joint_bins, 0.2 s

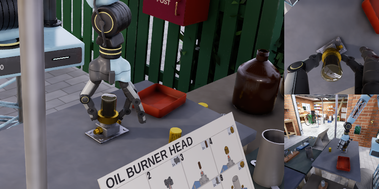R joints -9 18 15 136 -10 26 -35, 463 166 67, 1 0 -100, 39 92 0, 52, tips 0 -39 176, 30 95 176, 0 36 178, -30 94 176. Torso joints 486. Camera 1458 -407 688, -74 51 -44, 54 84 7

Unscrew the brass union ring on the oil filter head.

145 130 147 128 115 129 66 61 128 127 128 128 128 128 128 129 128 128 128 128 128
